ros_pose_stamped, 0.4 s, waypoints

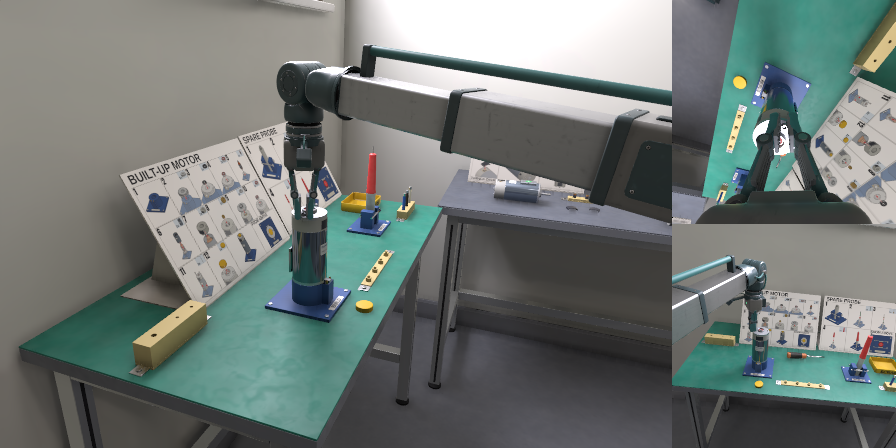R 802 -272 211, 0 0 -100, 89 45 0, 8. Base. Camera 452 498 500, 33 -88 -35, -93 -35 2
pose: {position: {x: 0.8016, y: -0.2718, z: 0.2111}, orientation: {x: 0.524, y: 0.852, z: 0.001, w: 0.002}}
gripper: {position: 0.0085}
base: {forward: 0.0000, left: 0.0000, turn_left: 0.000}

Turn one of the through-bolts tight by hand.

pose: {position: {x: 0.8124, y: -0.2720, z: 0.2111}, orientation: {x: 0.897, y: 0.442, z: -0.001, w: 0.001}}
gripper: {position: 0.0075}
base: {forward: -0.0006, left: 0.0000, turn_left: 0.000}
